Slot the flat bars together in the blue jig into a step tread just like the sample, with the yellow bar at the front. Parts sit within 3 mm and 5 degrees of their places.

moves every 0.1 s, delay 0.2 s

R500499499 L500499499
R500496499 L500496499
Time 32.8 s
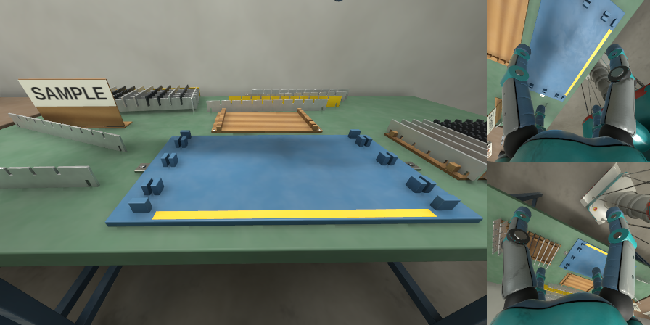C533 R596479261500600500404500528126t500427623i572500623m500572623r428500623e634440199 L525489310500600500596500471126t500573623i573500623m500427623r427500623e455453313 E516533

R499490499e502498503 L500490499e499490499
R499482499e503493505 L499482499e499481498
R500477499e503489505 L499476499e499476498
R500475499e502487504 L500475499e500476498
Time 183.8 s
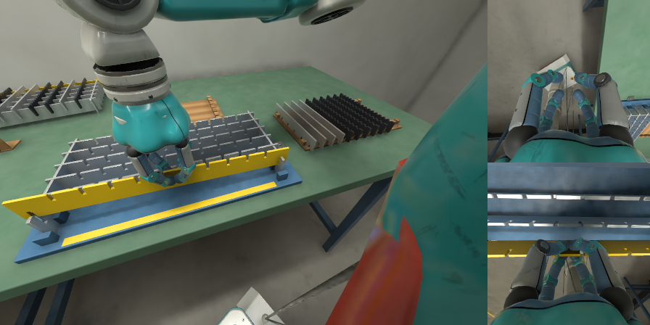C544 R472553294499600498590500456003t500491622i509500622m500507622r493500623e530499339 L379530219500600500416500554027t500520623i520500623m500480623r480500623e382451151 E456544

R498502496
R498501497
R500500499500500499500
R501501501
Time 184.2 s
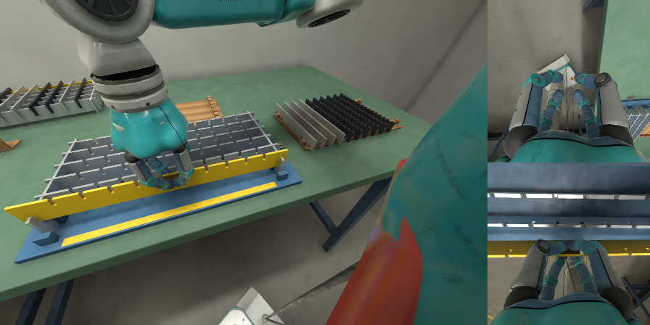C544 R471555293500600499590500456003t500491622i509500622m500507622r493500623e529500338 L379531219501600500416500554027t500520623i520500623m500480623r480500623e382451151 E456544

R502501502
R503501503501500499500
hold
R501500501
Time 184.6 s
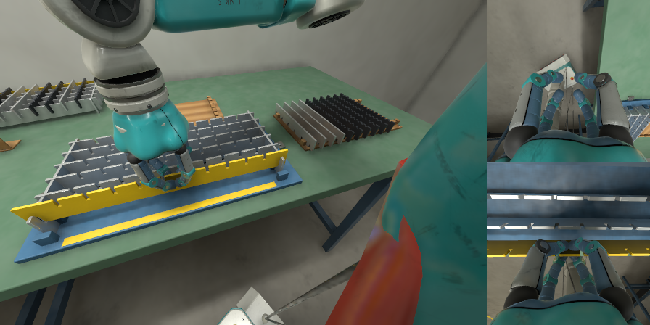C544 R471556294501600499590499456003t500491622i509500622m500507622r493500623e529500338 L379531219501600500416500554027t500520623i520500623m500480623r480500623e382451151 E456544

R500501499500500499500
R499501498
R499500498
R500499499501500500500
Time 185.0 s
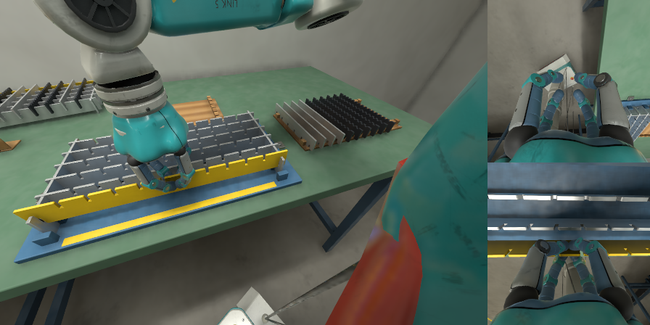C544 R471556294502600499590498457003t500491622i509500622m500507622r493500623e528500338 L379530219500600500416500554027t500520623i520500623m500480623r480500623e382451151 E456544

R502500500
R503501501
R502503500
R501504500
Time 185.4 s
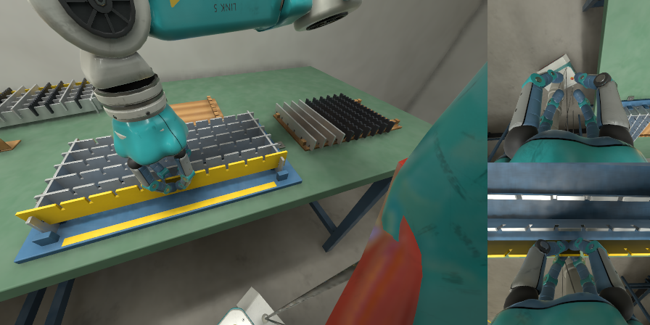C544 R471557294502600500590498456003t500491622i509500622m500507622r493500623e528501338 L379531219501600500416500554027t500520623i520500623m500480623r480500623e382451151 E456544

R501504500t500510494i482500488m500482489r519500488
Rt500502499i495500498m500496498r505500498
Rt500499500i501500500m500501500r499500500
Rt500498500i502500500m500502500r498500500
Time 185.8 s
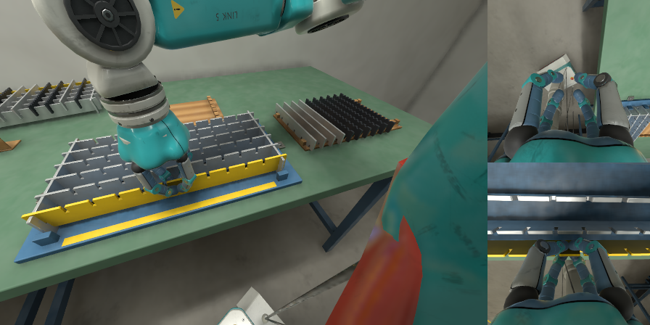C544 R471559294502600500590498457004t500491622i509500622m500508622r493500623e528501337 L379531219501600500416500554027t500520623i520500623m500480623r480500623e382451151 E456544

R501499499t500498499i502500499m500502499r498500499
hold
hold
hold
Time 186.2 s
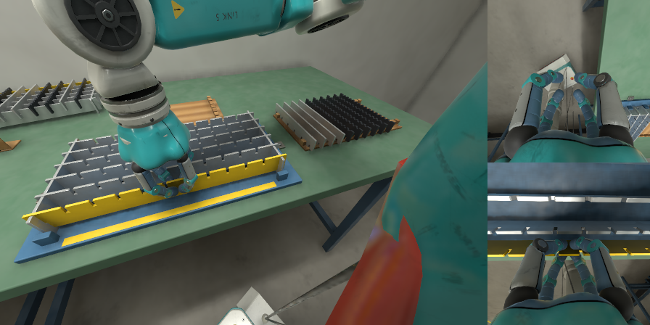C544 R471559294503600500590498456009t500488622i512500622m500510622r490500623e528501337 L379531219500600500416500554027t500520623i520500623m500480623r480500623e382451151 E456544

hold
hold
hold
R501497499t500496501i505500501m500505501r493500500
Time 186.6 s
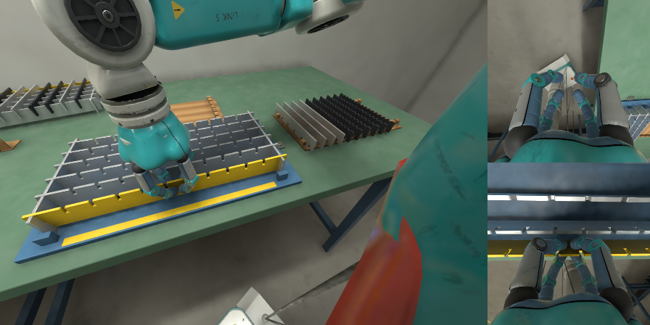C544 R471559294503600500590498456010t500487621i512500622m500511622r489500623e528502337 L379530219500600500416500554027t500520623i520500623m500480623r480500623e382451151 E456544

R501494499t500493502i506500501m500506501
R500489499m500506501
R500485502500499500500t500500501i501500501m500502501r498500501
R503483513500494500500i499500500
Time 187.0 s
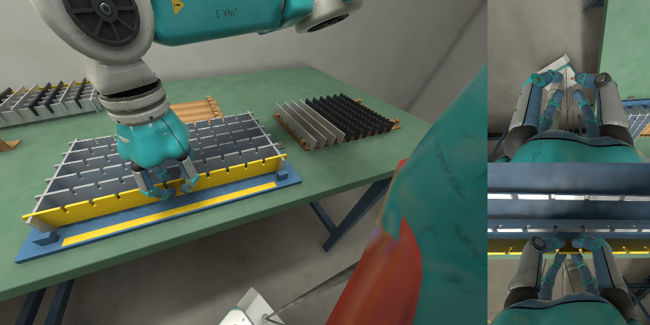C544 R471558293502600500590498456019t500483623i516500623m500515623r485500623e528501337 L379530219500600500416500554027t500520623i520500623m500480623r480500623e382451151 E456544

R507482527499489500500
R513485541499485500500i499500500r501500500
R518488551499481501500
R524491555499480501500
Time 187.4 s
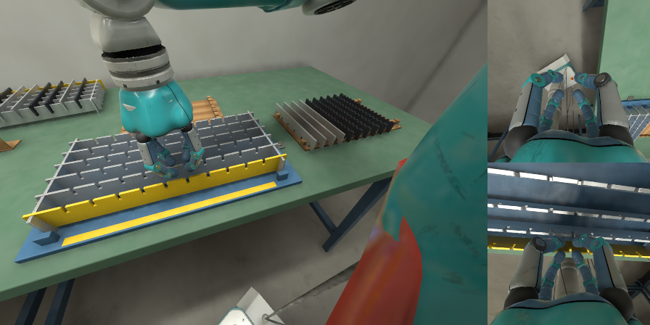C544 R473551301502600499594498467019t500484623i517500623m500516624r483500624e531496341 L379531219501600500416500554027t500520623i520500623m500480623r480500623e382451151 E456544

R529492555500481501500
R533493552500483501500
R537494549500483500500
R540494546500484500500
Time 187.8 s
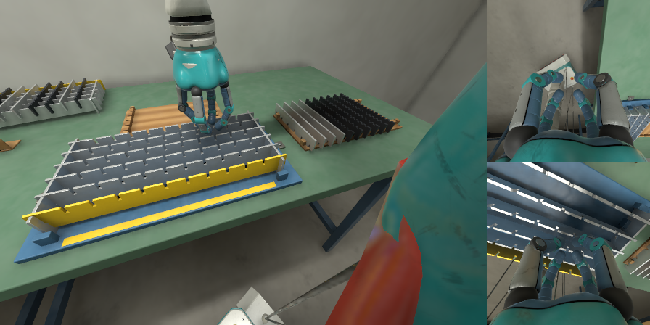C544 R484548325500600499600500495019t500484623i516500623m500516624r484500623e550487347 L379530219501600500416500554027t500520623i520500623m500480623r480500623e382451151 E456544

R544495544500485501500
R547495541500485501500
R550495537500484500500
R552495533500485500500
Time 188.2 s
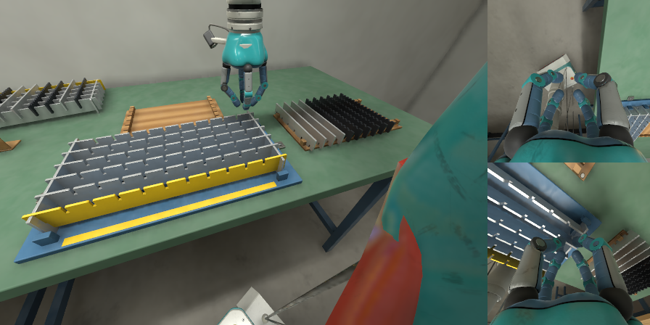C544 R501546345499600499598501517019t500484623i516500623m500516624r484500623e571479347 L379531219501600500416500554027t500520623i520500623m500480623r480500623e382451151 E456544

R554496530499485500500
R556497527499484501500
R558497524500484501500
R560496519500484501500
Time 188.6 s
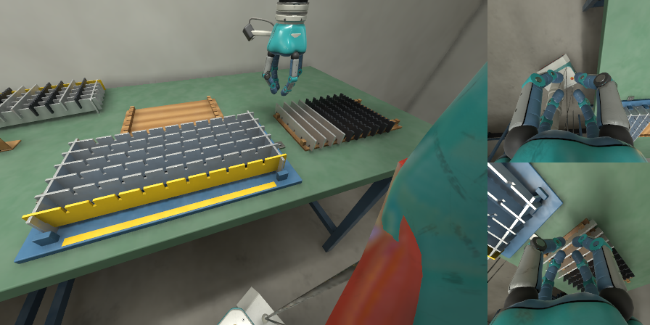C544 R524545359499600498592502539019t500484623i516500623m500516624r484500623e589470341 L379530219501600500416500554027t500520623i520500623m500480623r480500623e382451151 E456544

R561496515500483501500
R561497512500481501500
R562498508500480500500
R561499504500479501500
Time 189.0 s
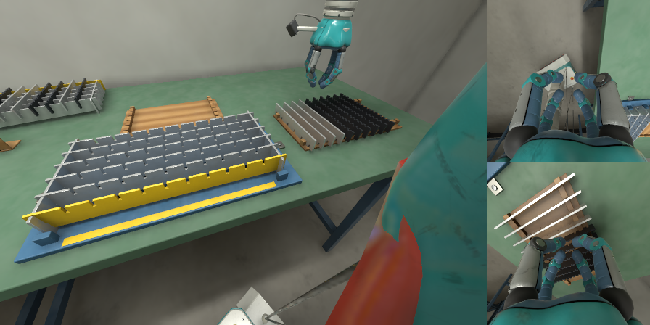C544 R549544368497600499580503560019t500484623i516500623m500516624r484500623e603459332 L379530219501600500416500554027t500520623i520500623m500480623r480500623e382451151 E456544

R559500501500479501500
R551502499501480501500
R542505497501482501500
R528508498500487501500
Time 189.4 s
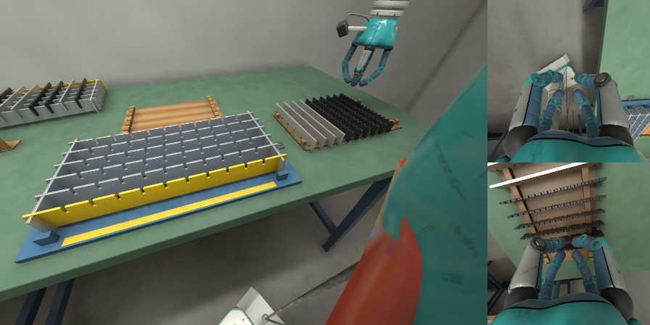C544 R575544370496600498558504581019t500484623i516500623m500516624r484500623e609448323 L379530219500600500416500554027t500520623i520500623m500480623r480500623e382451152 E456544

R515508498500492500500
R506505499
R502501499
hold
